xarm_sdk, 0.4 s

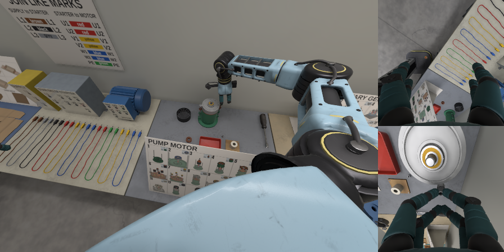R 474 -420 166, -13 -20 -97, 85 -53 0, 4, tips 19 -11 130, 19 10 131, -19 6 130, -19 -4 130. L 399 383 354, 0 0 -100, 100 0 0, 112, tips 19 66 131, 19 -66 131, -19 -66 131, -19 66 131. Base. Head -26 57. Camera 117 -30 685, 48 -23 -84, -43 -90 0
right.set_servo_cartesian([474.3, -420.4, 165.5, -179.9, 13.8, 58.3])
right.set_gripper_position(30)
right.move_thumb(18.8, -10.5, 130.3)
right.move_index(18.6, 9.6, 130.8)
right.move_middle(-18.6, 5.8, 130.3)
right.move_ring(-18.6, -4.4, 130.4)
left.set_servo_cartesian([398.8, 382.7, 353.8, -179.8, -0.1, 90.0])
left.set_gripper_position(850)
left.move_thumb(18.6, 66.1, 131.0)
left.move_index(18.6, -66.1, 131.0)
left.move_middle(-18.6, -66.1, 131.0)
left.move_ring(-18.6, 66.1, 131.0)
base.move(0.0, 0.0, 0.0)
head.move(-25.8, 57.3)

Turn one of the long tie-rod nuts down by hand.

right.set_servo_cartesian([465.6, -407.7, 165.8, -179.8, 13.9, 5.8])
right.set_gripper_position(0)
right.move_thumb(18.8, 4.7, 122.9)
right.move_index(18.6, -14.9, 117.2)
right.move_middle(-18.6, -16.4, 116.7)
right.move_ring(-18.6, 18.8, 115.6)
left.set_servo_cartesian([398.6, 382.7, 353.9, -179.8, 0.0, 90.0])
base.move(-0.1, 0.0, 0.0)
head.move(-25.6, 57.3)
